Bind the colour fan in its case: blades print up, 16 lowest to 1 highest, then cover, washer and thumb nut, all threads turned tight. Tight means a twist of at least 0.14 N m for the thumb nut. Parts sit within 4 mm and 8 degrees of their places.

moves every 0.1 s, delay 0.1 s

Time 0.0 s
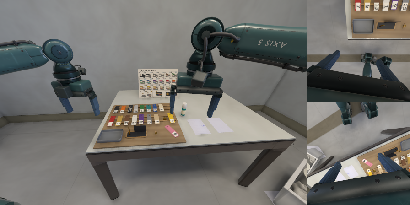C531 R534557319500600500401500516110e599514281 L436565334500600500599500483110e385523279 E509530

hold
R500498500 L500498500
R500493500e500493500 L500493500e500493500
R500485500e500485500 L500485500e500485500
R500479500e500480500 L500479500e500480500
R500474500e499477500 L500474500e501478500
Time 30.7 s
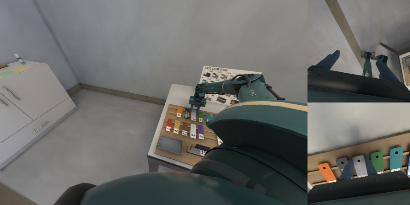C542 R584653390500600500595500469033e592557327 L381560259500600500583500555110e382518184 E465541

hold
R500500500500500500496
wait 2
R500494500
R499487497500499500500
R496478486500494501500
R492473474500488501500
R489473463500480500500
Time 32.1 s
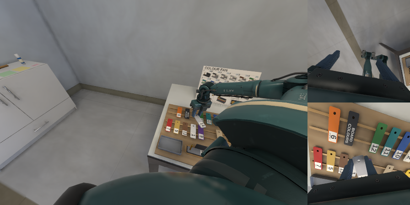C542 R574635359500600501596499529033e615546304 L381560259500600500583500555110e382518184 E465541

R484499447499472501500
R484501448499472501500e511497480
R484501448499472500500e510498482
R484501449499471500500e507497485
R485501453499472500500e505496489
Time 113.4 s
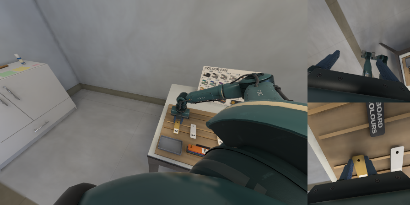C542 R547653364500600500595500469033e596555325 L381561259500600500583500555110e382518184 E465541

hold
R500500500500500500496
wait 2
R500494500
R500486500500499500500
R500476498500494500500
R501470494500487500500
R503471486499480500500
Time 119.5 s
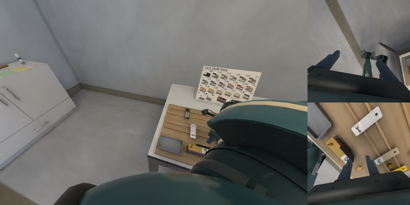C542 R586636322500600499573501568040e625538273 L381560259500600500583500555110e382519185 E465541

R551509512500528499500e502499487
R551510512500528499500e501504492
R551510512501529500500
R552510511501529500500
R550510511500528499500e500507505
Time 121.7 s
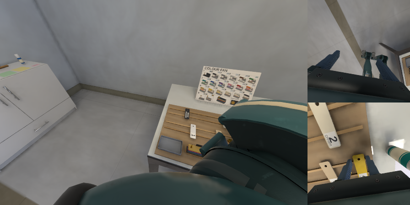C542 R637653336500600500595500469040e624549280 L381561259500600500583500555110e382518184 E465541

hold
hold
hold
R500500500500500500490
hold
hold
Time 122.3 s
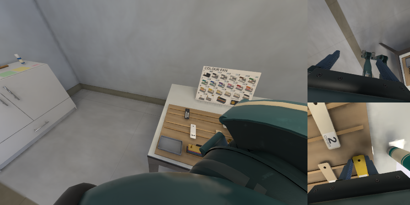C542 R637654336500600500595500469034e624549280 L381561259500600500583500555110e382518184 E465541

hold
hold
R500500500500500500496
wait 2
R500494500
R498487499500499500500
R487478496500494500500e504490483
R474473493500488500500e504486478 Le501500500
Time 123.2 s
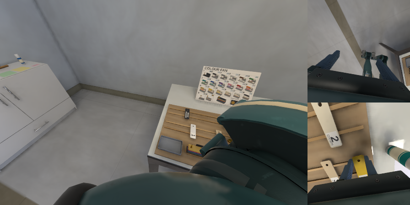C542 R635648335500600500596500473033e625546276 L381561259500600500583500555110e382518184 E465541

R463472490500481500500e502483478
R455475487500474500500e501483482
R450481486500471501500e500486487
R448488486499471501500e500490494
R447494485499471501500e500494499
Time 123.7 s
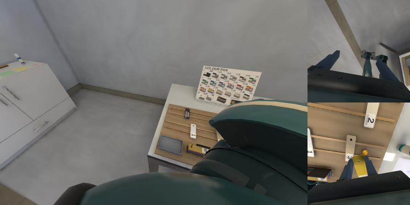C542 R611636328500600500598500519033e626537268 L381560259500600500583500555110e383517184 E465541

R448497485500472501500e499495506
R448499485500472500500e499498511
R447500486500472500500e498502518
R447501485499472501500e497504524
R448501484499472501500e496508527
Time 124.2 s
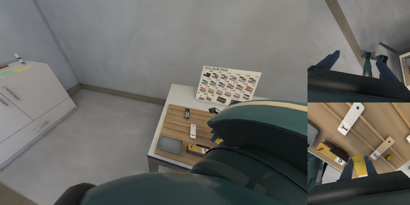C542 R582636320500600500574500567033e625537275 L381561259500600500583500555110e383518184 E465541

R452500486500472500500
R458500488500473500500
R467501491500477501500
R476501494500481501500
R486500496500488500500
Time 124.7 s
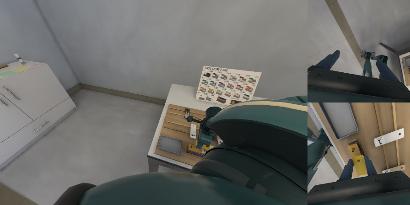C542 R561636314500600500536500593033e621541291 L381561259500600500583500555110e383518184 E465541

R494500498499495500500
hold
R500500500
hold
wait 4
R496501501
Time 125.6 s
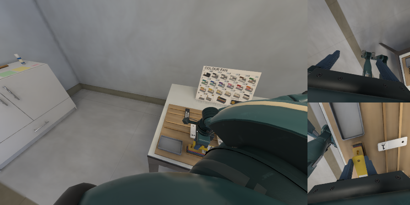C542 R560636314500600500532500595033e621542292 L381561259500600500583500555110e382518184 E465541

R492503503
R492504503
R493505502500501500500
R496505501
R499505500
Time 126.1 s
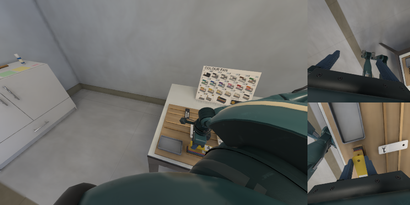C542 R556638315500600499533500594033e618544298 L381561259500600500583500555110e383518184 E465541

R500506500
R500507500
R500510500
R500512500
R500511500500499500500
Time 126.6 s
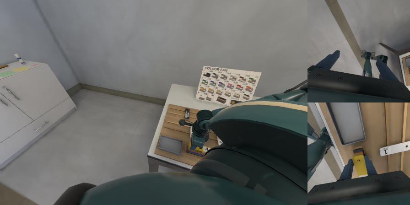C542 R556642315500600500533500594033e617545301 L381561259500600500583500555110e383518184 E465541

R500509500
R500505500501499500500
hold
hold
R500500500499500500510
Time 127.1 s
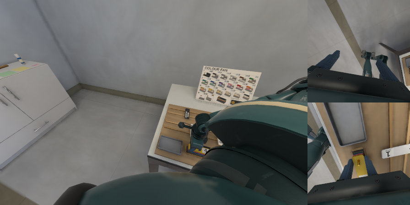C542 R556645315500600500532500595033e616546303 L381561259500600500583500555110e382518184 E465541

R500500500499500500507
hold
hold
R500499500
R500494500
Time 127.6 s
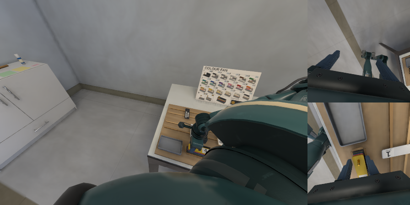C542 R556645315500600500532500595040e616546303 L381561259500600500583500555110e382518184 E465541

R500488500
R500481500
R502478501501501500500
R512481506501506500500e512496474
R524486512500512500500e512494469
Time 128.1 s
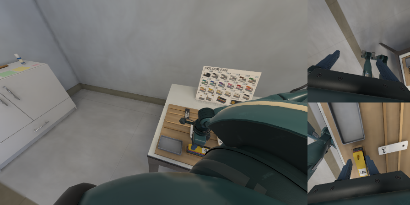C542 R558636316500600500535499594040e620543294 L381561259500600500583500555110e383518184 E465541

R531493516499520500500e510493472
R534499517500526500500e507494476
R534502517500528500500e505498480
R534503517500529500500
R533505517500529500500
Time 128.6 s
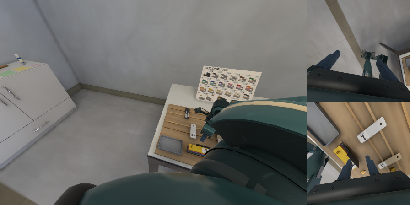C542 R576634325500600500574501568040e624540281 L381560259500600500583500555110e383518184 E465541

R533508516500528499500
R533509516500528499500
R533510516500529499500e502503496
R533510516500528500500e501505498
R532511516501528500500e500506501
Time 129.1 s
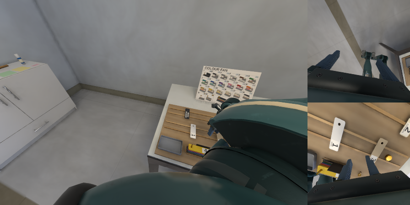C542 R594640334500600499598501520040e624542279 L381561259500600500583500555110e382518184 E465541

R532511516501528499500
R531511516500528499500
R526509513500523500500
R521507510500518500500
R512504506500511499500
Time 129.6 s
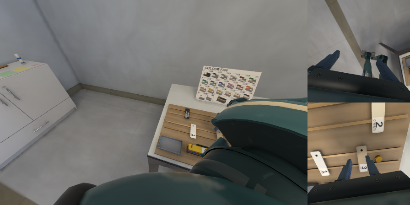C542 R609645341499600500596500473040e624543283 L381560259500600500583500555110e383518184 E465541

R505502503500505499500
hold
hold
hold
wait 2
R501506502
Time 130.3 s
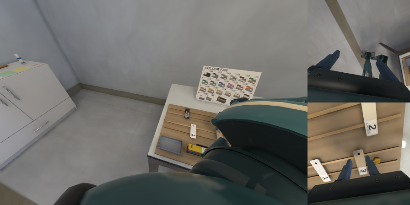C542 R611645342500600500595500469040e623544284 L381560259500600500583500555110e383518184 E465541

R502513504
R501517504
R501517503
R501512501e498504507
R500506500e500503502
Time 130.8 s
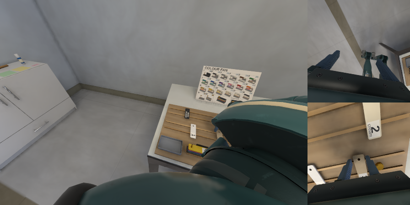C542 R611652343500600499595500469040e622545290 L381560259500600500583500555110e383518184 E465541

Re500501500
hold
R501500500500500500490
hold
hold
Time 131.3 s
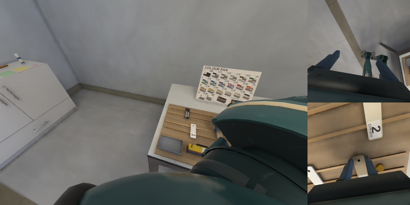C542 R612653344500600500595500469033e622545290 L381560259500600500583500555110e383517184 E465541

hold
hold
R500500500500500500496
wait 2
R499494500
R498486499500499500500
R494476497500494500500
R489470494500487500500e507494476
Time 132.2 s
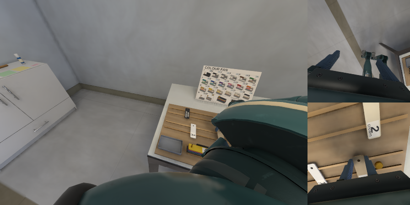C542 R610647343500600500596500473033e623544286 L381560259500600500583500555110e383517184 E465541

R481471489500480500500e506495476
R473477485500475501500
R469485482499472500500
R466490481499471500500
R465495480500472501500e500498497
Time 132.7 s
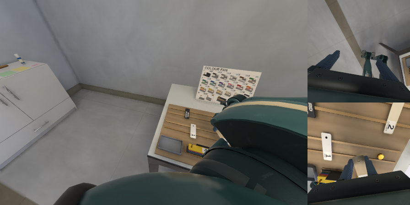C542 R596636335501600500598499519033e625540278 L381560259500600500583500555110e383518184 E465541

R465497480500472501500e500500499
R466499480499472501500
R466500480499472500500
R465501479500472500500
R465500480500472501500
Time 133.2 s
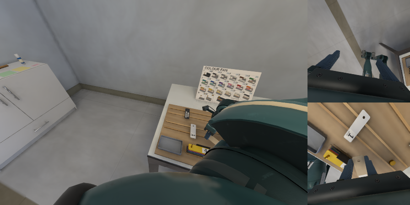C542 R577636324501600500575499567033e624540281 L381560259500600500583500555110e383518184 E465541

R465500480500471501500e496504516
R468501481500473500500e495505519
R473501485500477500500e494505520
R480500488499482500500e494506516
R488500493499489501500e497502509
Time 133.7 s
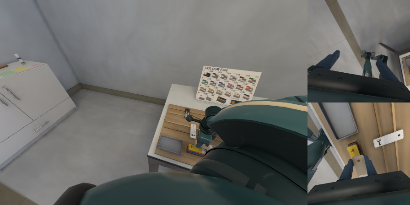C542 R561636315500600500536500593033e621542290 L381560259500600500583500555110e383518184 E465541

R494500497500495501500e498501504
R498500499500499500500
hold
hold
hold
hold
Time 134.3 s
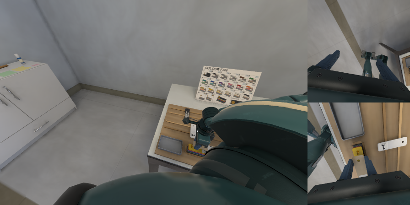C542 R560636314500600500532500595033e621542292 L381560259500600500583500555110e383518184 E465541

R497502501
R493503503
R492504503
R493504502
R496505501
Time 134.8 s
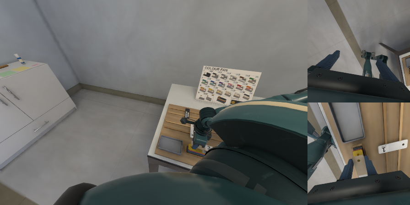C542 R557637315500600500532500595033e619544296 L381560259500600500583500555110e383518184 E465541

R498505501
R500506500
R500507500
R500509500
R500510500
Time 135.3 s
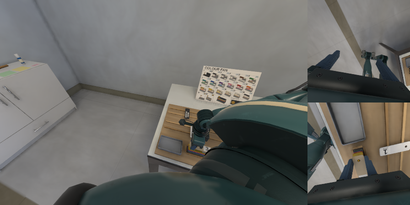C542 R556641315500600500532500595033e618545299 L381560259500600500583500555110e383518184 E465541

R500509500500499500500
R500508500500498500500
hold
hold
hold
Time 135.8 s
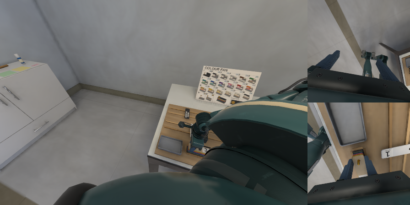C542 R556644315500600500531500595033e616545302 L381560259500600500583500555110e383518184 E465541

R500500500500500500510
R500500500500500500507
hold
hold
R500497500
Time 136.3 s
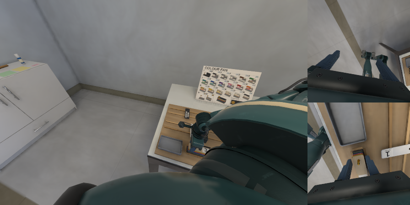C542 R556644315500600500531500595040e616545302 L381560259500600500583500555110e383518184 E465541

R500492500
R500486500
R500481500
R508480506500503500500
R521484516500508500500
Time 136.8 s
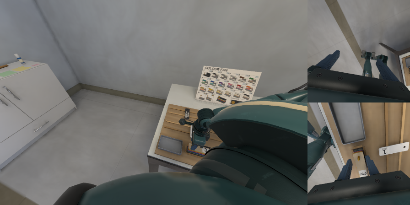C542 R558636316500600500532500595040e619543295 L381560259500600500583500555110e383518184 E465541

R534490525500514500500e511495470
R541497530500520500500e509497474
R544502533500524500500e505499483
R545506533500526499500e503500491
R545507534500526499500
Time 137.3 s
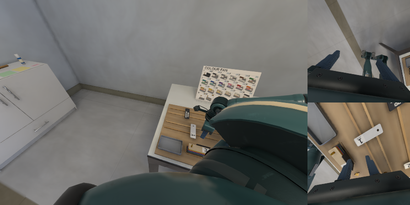C542 R579635332500600499565500576040e623541284 L381560259500600500583500555110e383518184 E465541

R545507534500525500500
R545508533501525500500
R544509532501525499500e497505511
R544509533500525499500e496508514
R545508534500525499500e494508519
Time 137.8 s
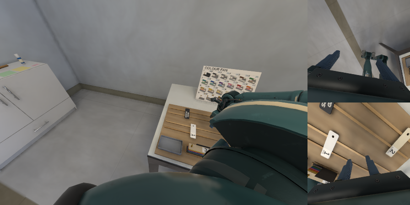C542 R604639350500600499593501537040e622544289 L381560259500600500583500555110e383518184 E465541

R544508533500525499500e491506524
R545509533500525499500e486506528
R543509530500525499500
R539508528501525499500
R532506523501523499500
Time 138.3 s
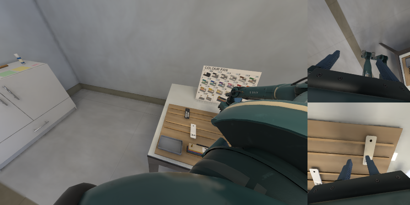C542 R627644367499600499600501490040e614547305 L381560259500600500583500555110e383518184 E465541

R525504518500519499500
R516502512500513499500
R508501507501506499500
R504501503501503499500
hold
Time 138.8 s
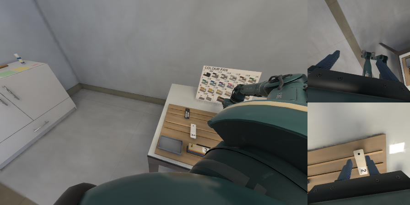C542 R634645373500600500595500469040e608551314 L381560259500600500583500555110e383518184 E465541

R500500500
hold
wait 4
R500501499
hold
hold
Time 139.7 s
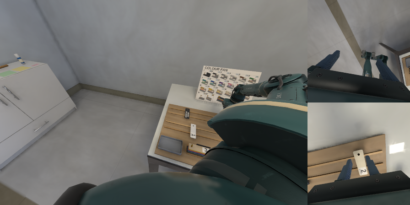C542 R634645373500600500595500469040e608551313 L381560259500600500583500555110e383517184 E465541

hold
R501506502
R502513503
R502517504
R502517503500499500500
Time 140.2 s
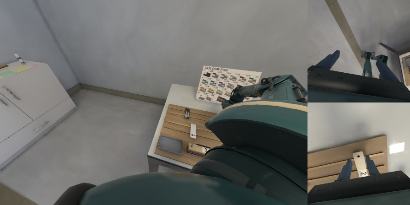C542 R635650373500600500595500469040e604555317 L381560259500600500583500555110e383517184 E465541

R501512502
R500506501500500500500
hold
hold
R500500500500500500490
